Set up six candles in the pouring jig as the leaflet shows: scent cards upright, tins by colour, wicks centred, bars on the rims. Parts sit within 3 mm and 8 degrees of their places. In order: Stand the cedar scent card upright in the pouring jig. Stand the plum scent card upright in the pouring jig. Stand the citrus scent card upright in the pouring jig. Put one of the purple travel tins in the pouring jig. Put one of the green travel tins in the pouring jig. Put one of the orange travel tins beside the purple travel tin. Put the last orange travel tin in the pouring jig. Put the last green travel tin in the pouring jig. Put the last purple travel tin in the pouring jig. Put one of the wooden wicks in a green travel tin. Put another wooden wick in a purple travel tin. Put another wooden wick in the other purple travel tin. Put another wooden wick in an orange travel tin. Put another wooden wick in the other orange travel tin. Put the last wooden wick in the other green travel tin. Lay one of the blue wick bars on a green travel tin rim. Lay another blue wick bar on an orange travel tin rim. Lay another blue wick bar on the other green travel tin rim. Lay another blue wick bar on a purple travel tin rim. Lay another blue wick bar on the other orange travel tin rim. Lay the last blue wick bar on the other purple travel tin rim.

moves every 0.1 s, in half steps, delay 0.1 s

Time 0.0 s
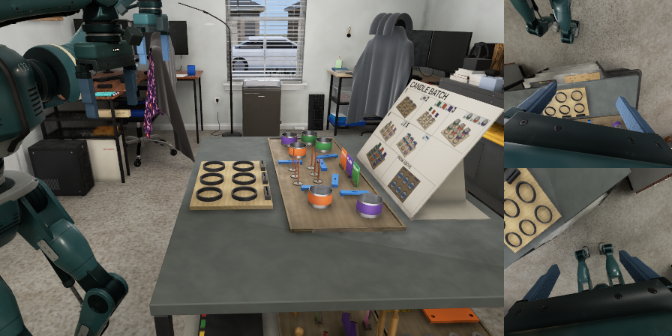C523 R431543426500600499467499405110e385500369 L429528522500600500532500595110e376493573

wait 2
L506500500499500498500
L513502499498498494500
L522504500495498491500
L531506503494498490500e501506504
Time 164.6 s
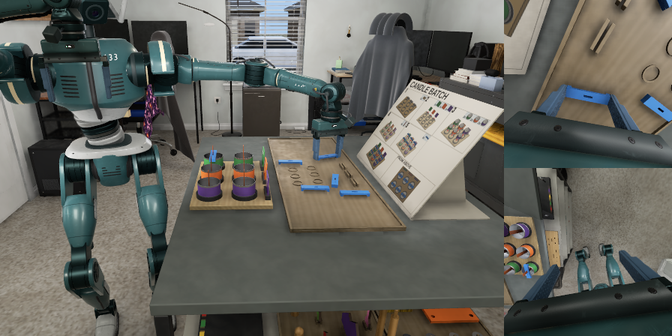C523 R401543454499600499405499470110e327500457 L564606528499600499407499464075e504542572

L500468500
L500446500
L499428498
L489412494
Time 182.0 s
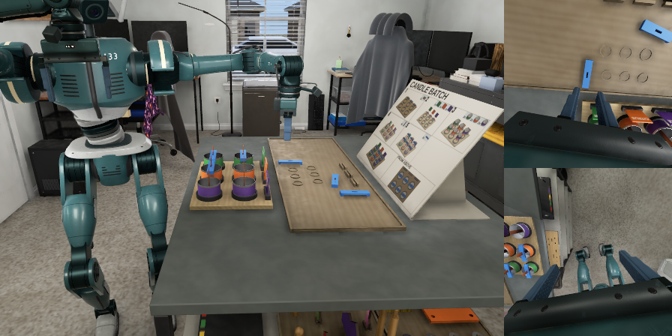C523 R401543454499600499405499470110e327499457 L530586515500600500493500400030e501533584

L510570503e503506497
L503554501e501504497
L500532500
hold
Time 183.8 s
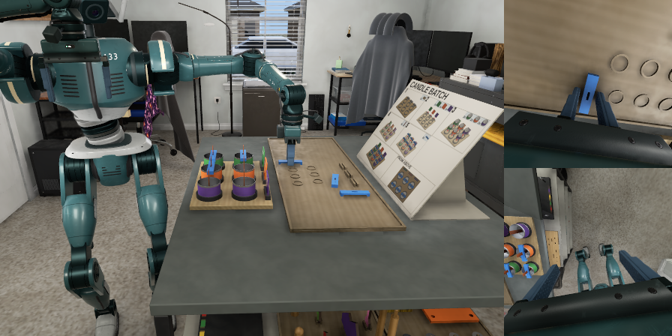C523 R401543454499600499405499470110e327499457 L532606516500600500498500400030e502535583

hold
hold
hold
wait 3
L500484500
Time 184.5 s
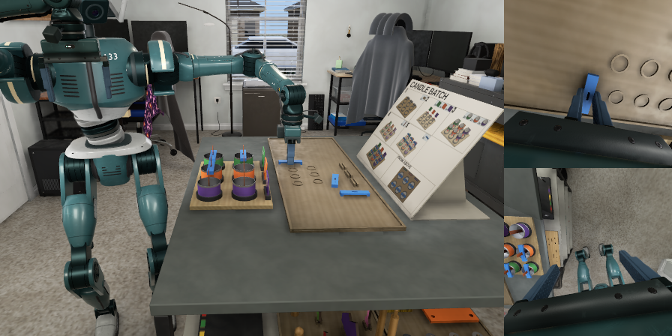C523 R401543454499600499405499470110e327499457 L532606516500600500498500400017e502535583

L500466500
L499442498
L497424497
L485410484500504500500
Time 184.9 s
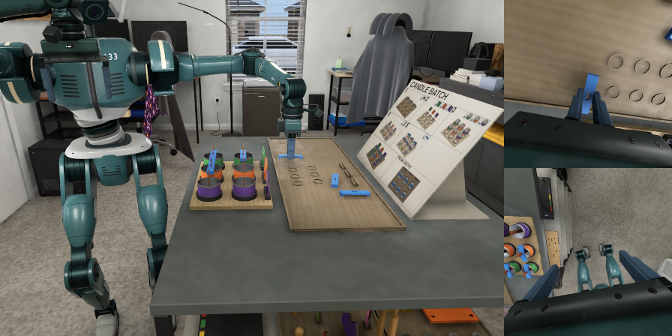C523 R401543454499600499405499470110e327499457 L532599516500600500498500400017e502535584

L471412468500512500500
L449438447500534500500
L432470430500554500500
L424486420502562499500
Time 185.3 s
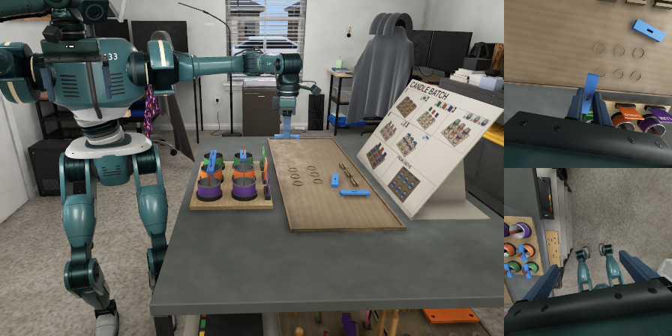C523 R401543454499600499405499470110e327499457 L526582509500600499486499401017e503536580

L421490417502564499500e514522426
L419490418500566500500e510514421
L420490419500566500500e504514417
L422490419500564500500
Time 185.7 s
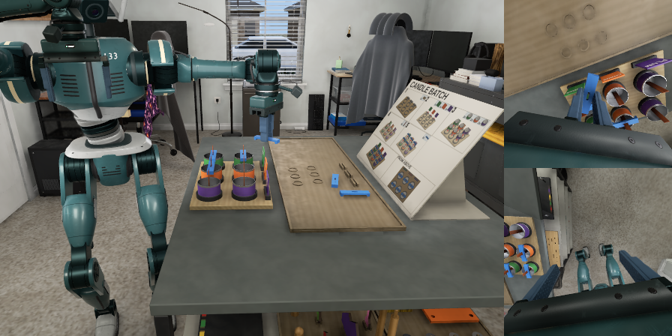C523 R401543454499600499405499470110e327499457 L509579492500600500443500418017e505540565

L422490421500564500500
L423490422500564500500
L422490419500564500500
L422492421499564498500e477490406
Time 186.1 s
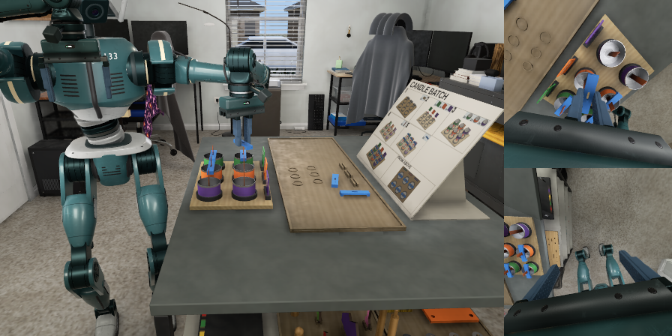C523 R401543454499600499405499470110e327499457 L493577475500600500411500454017e504543546

L425496422499560498500e475478418
L436516433500540500500e477480434
L450538448498518501500
L472546472498506501500
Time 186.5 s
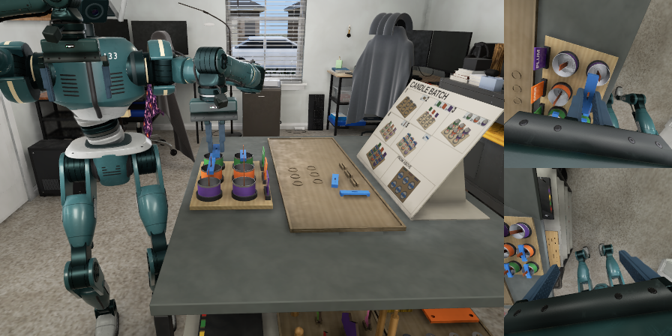C523 R401543454499600499405499470110e327499457 L477578459501600500400501493017e499540528

L489540489
L499524498
hold
hold
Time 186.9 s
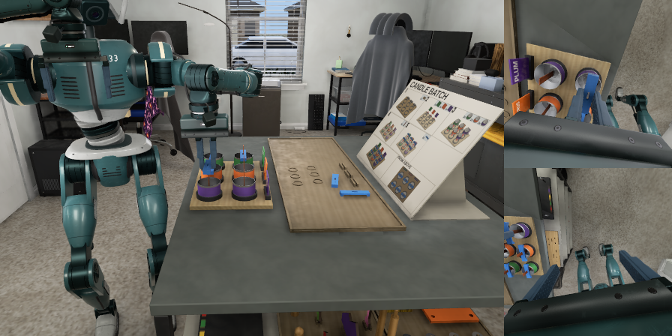C523 R401543454499600499405499470110e328500457 L473585455500600499400500496017e497543525

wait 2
L500502500
L500504500503498501500
L501506502
L500510500
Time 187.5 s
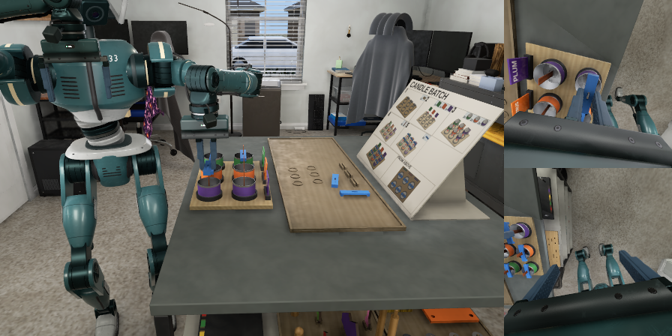C523 R401543454499600499405499470110e328500457 L473586455500600500400500495017e497543524

L500510500
L500510500
L500510500
L500512500
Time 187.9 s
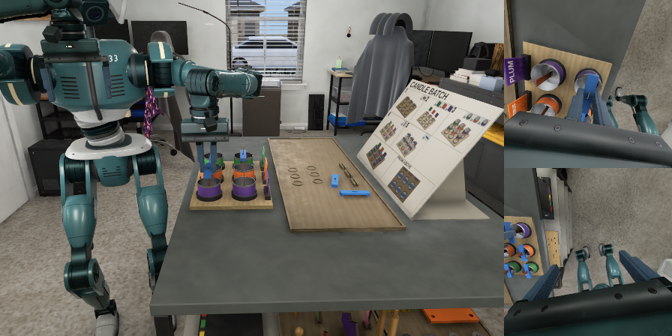C523 R401543454499600499405499470110e328500457 L473588455500600500400500495017e497544525

L500510500
L500510500
L500510500
L500510500
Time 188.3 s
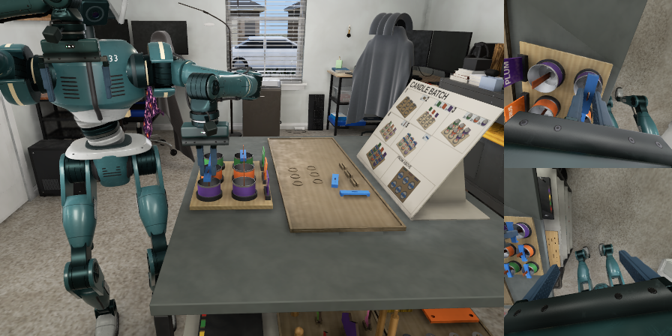C523 R401543454499600499405499470110e327500457 L473590455500600501400500495017e497545525

L498510501
L498510501
L500510500
L500510500
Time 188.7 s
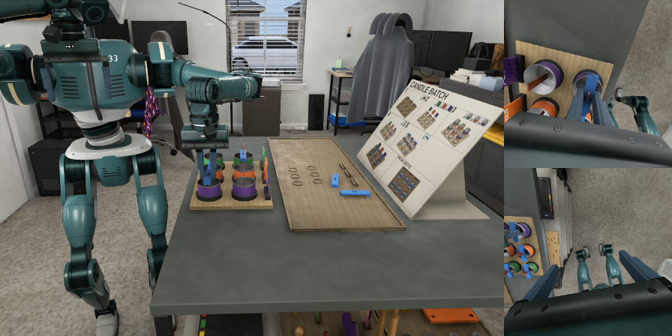C523 R401543454499600499405499470110e327500457 L473592455500600500400500495017e497546525

L500510500
L500510500
L500510500
L500510500
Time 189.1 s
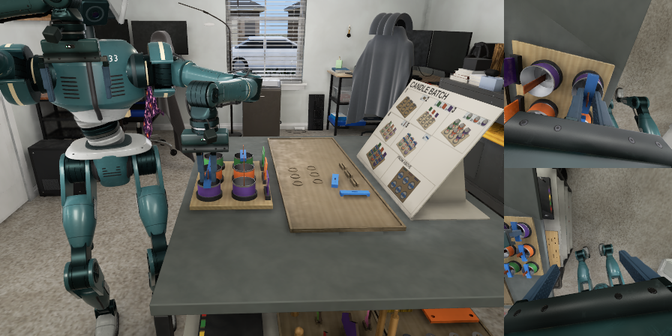C523 R401543454499600499405499470110e327500457 L473595455500600501400500495017e497547525

L500508500
hold
L500504500
hold
hold
L500500500
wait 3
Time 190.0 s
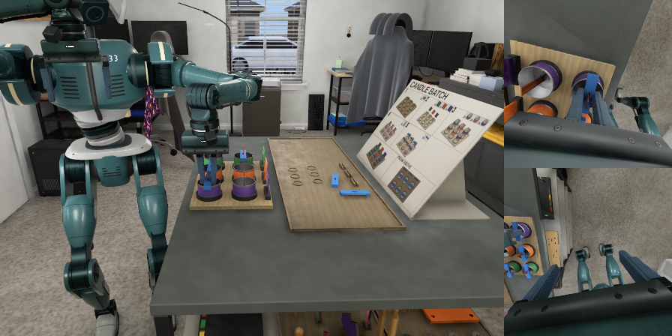C523 R401543454499600500405499470110e327500457 L473596455500600500400500495017e497547525

L500500500500500500510
L500500500500500500506
hold
hold
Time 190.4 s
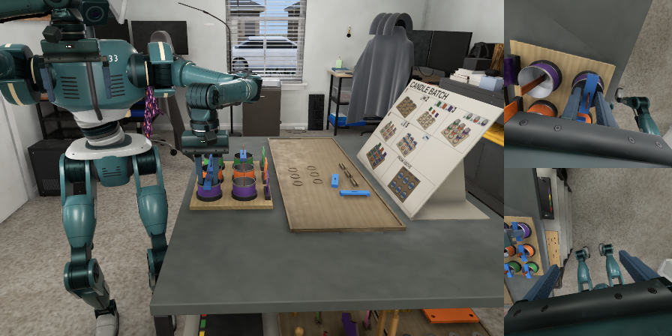C523 R401543454499600499405499470110e327500457 L473596455500600500400500495023e497547525

L500496500
L500484500
L500466500
L503444501
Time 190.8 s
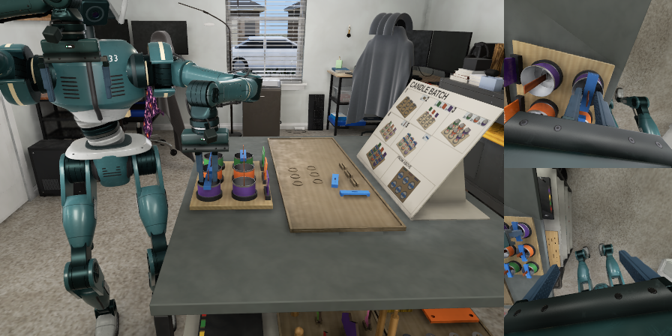C523 R401543454499600499405499470110e328500457 L473593455500600500400500495023e497547525

L519432504500502500540
L552438512500508500540
L583454520501514502540
L599476524500522500540
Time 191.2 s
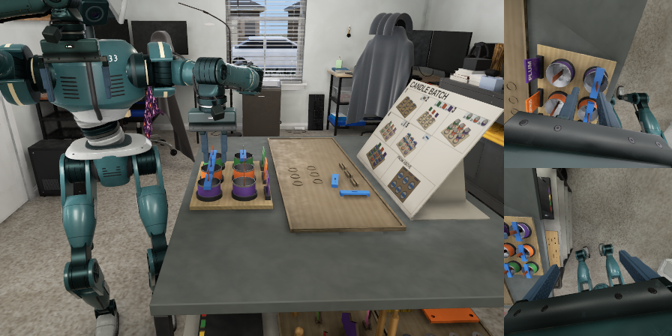C523 R401543454499600500405499470110e327500457 L480580457500600500400500499037e498542526

L604492526502526499540
L609498527502528499537
L609500527500528500500
L607500527499528498500
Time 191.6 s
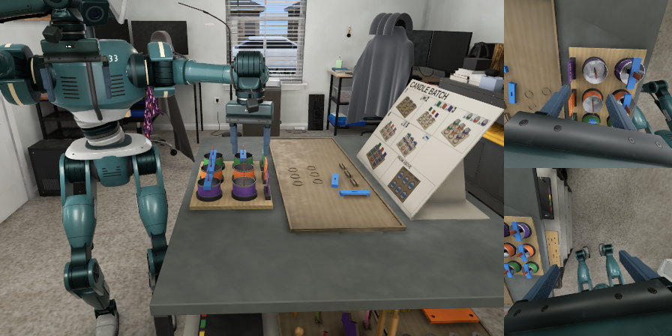C523 R401543454499600499405499470110e327500457 L503579463499600501402499518073e501540534

L607498527499528498500
L606498526500528500500
L604498524502528499500
L597498523501526497500
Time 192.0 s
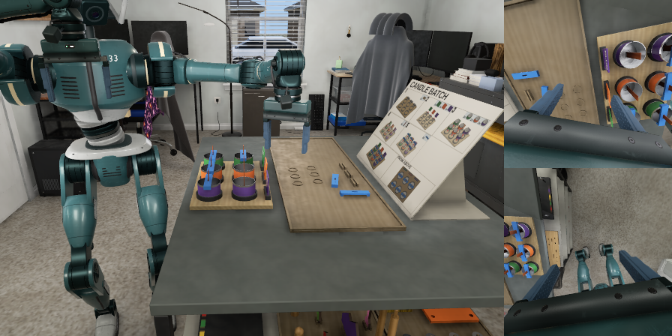C523 R401543454499600499405499470110e327500457 L526578468499600500407499537088e503539538

L583498520499522498500
L561498515499516498500
L538498509501510497500
L516500502
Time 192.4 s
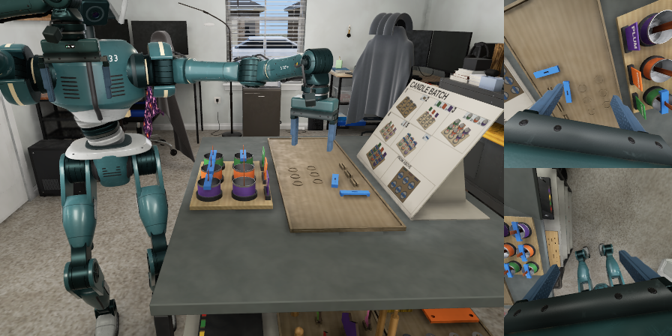C523 R401543454499600499405499470110e327500457 L541578472499600500413500550088e502537535

L504500500
L500500500500500500500
hold
L499500498 B501499501
B506497504
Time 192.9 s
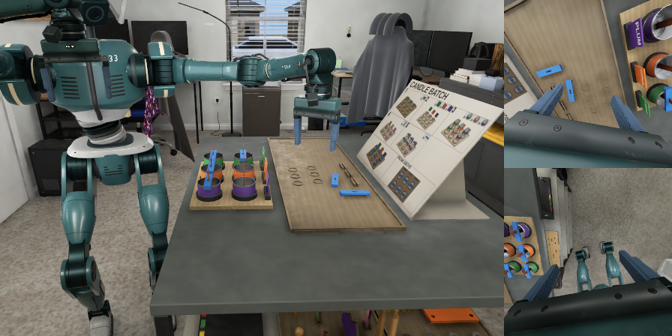C523 R401543454499600499405499470110e327500457 L542578473500600500414500551088e501537533

B514493510
B522488516
B530483522
B537479527
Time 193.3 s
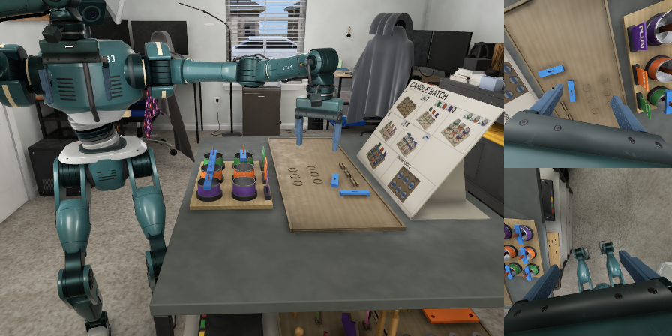C523 R403543448499600499406499467110e329500450 L544578471500600500412500548088e501537531

B544476532
B550473536
B555471540
B557470542
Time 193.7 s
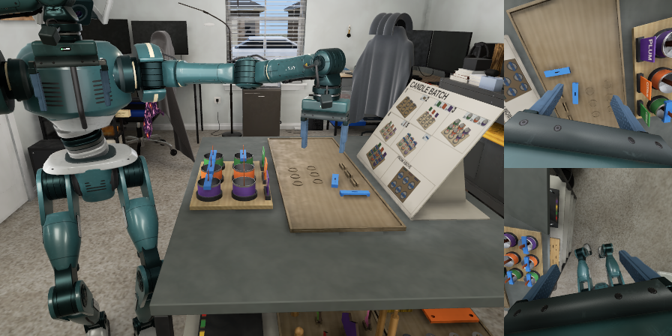C523 R410543430499600499409499458110e335500427 L547578467500600500408500539088e499537523

B561468545
B562468545
B562468545
B562468545
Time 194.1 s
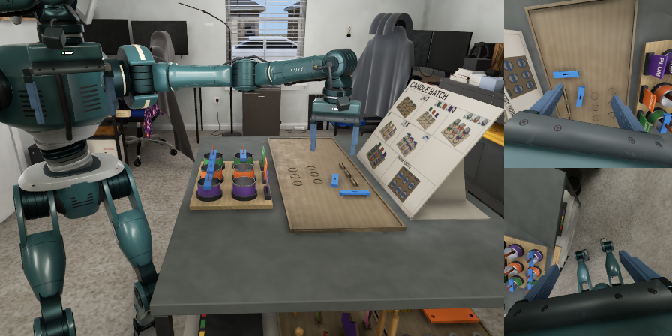C523 R420543410499600499415499447110e348500395 L552578462500600500404500528088e497537511

B561468544
B557470542
B553472539
B548474535
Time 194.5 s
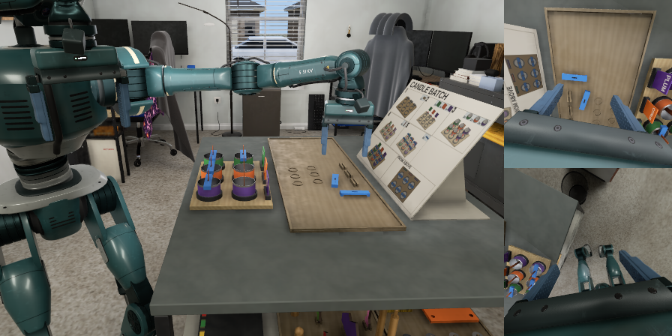C523 R436543386499600499424499436110e364500364 L559578458500600500401500514088e497537499

B542477531
B535481526
B527485520
B520489515
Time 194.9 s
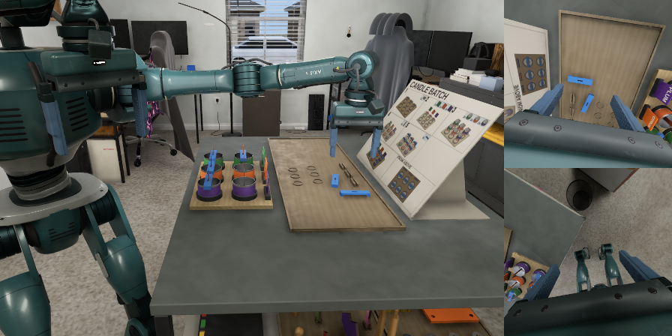C523 R447543373499600499429499429110e379500344 L563578455500600500400500505088e498537491

B512493509
hold
hold
hold
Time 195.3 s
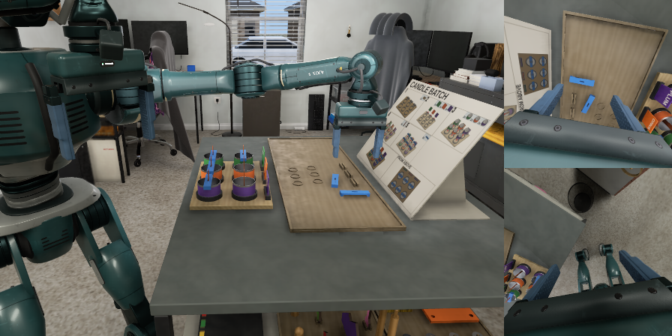C523 R450543370500600499431499428110e384500338 L564578455500600500400500503088e499537488

hold
hold
L504512505
L510528509
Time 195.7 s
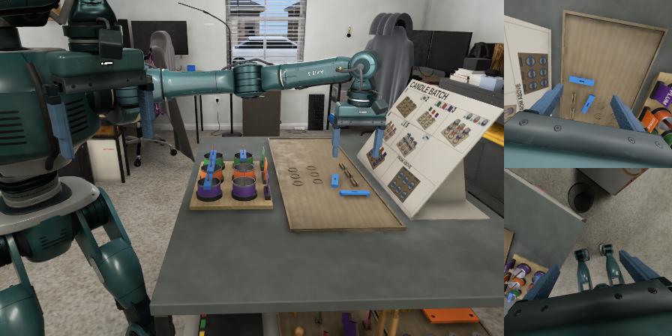C523 R450543371500600499431499428110e383500338 L564578455500600500400500503088e499537489

L516548513
L518562514500498500500
L516570513
L512568510
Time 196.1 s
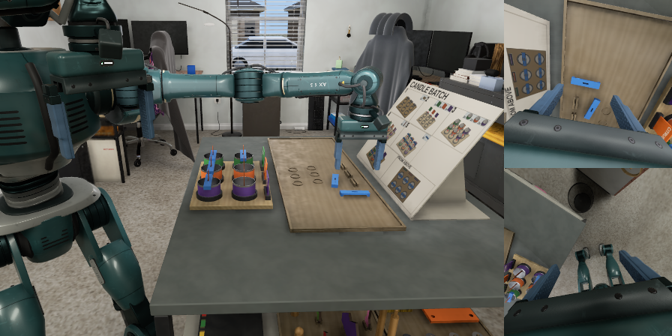C523 R450543371500600499431499428110e383500338 L568589458500600500400500502088e499540487

L507552506
L503534501
L500518500
hold
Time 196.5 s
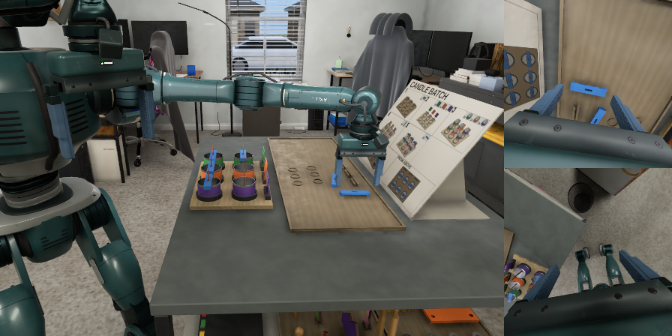C523 R450543371500600499431499428110e383500338 L569599459500600500400500502088e499544486

hold
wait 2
L499508503
L498520505501498502500
L499528503
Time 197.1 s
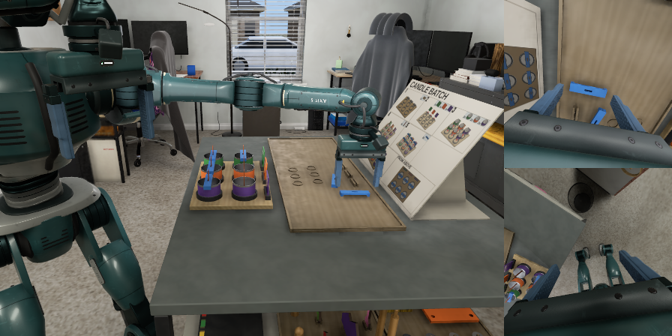C523 R450543371500600499431499428110e383500338 L569600459500600500400500502088e499545486

L500530500
L500524500
L500516500
L500508500
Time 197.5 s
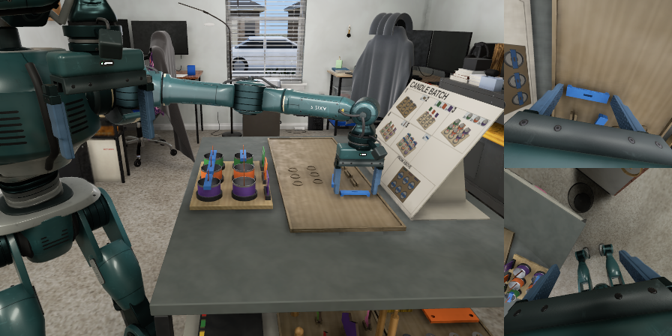C523 R450543371500600499431499428110e383500338 L569606460499600500400499501088e499547485

hold
hold
L500500500500500500477
hold
hold
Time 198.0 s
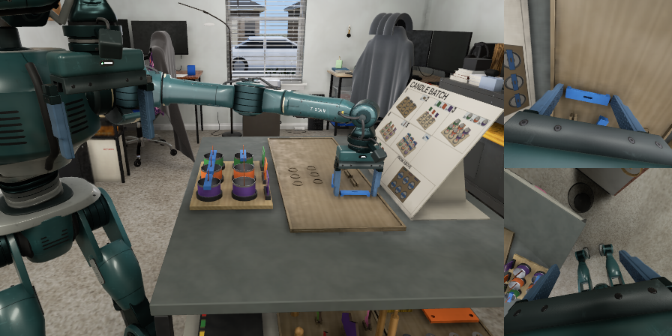C523 R450543371500600499431499428110e383500338 L569607460499600500400499501087e499548485

hold
hold
hold
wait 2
L500486500
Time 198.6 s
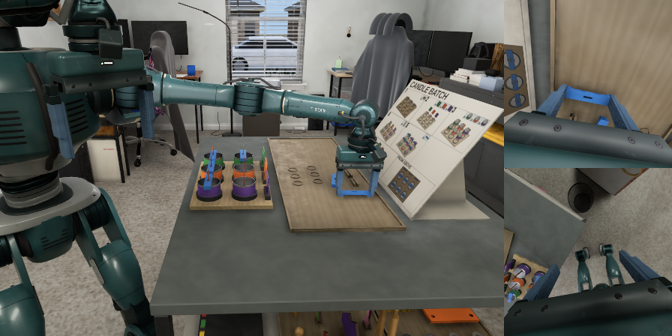C523 R450543371500600499431499428110e383500338 L569607460499600500400499501075e499548485

L500470500
L499448503
L498430501
L493412503
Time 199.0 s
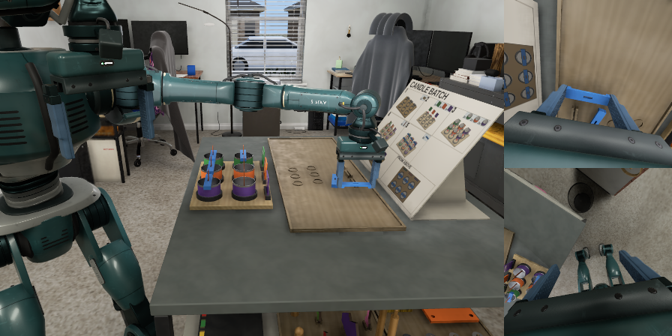C523 R450543371500600499431499428110e383500338 L568599460499600500400499501075e499545486

L482406505500502500500
L457426512500518500500
L432452518501540502500
L415476524499554503500
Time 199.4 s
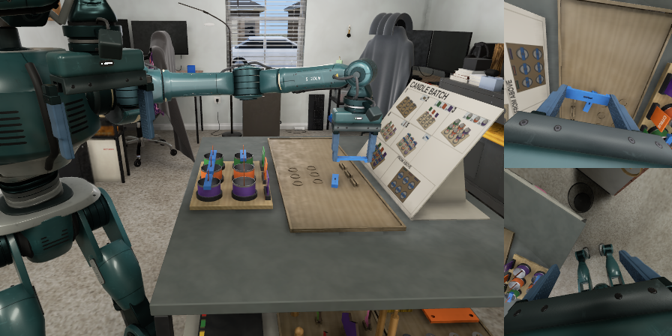C523 R450543371500600499431499428110e383500338 L562582461500600500401500510075e498539493

L409488524499560503500
L409494524499560503500
L409496524501560504500
L409496524501560504500
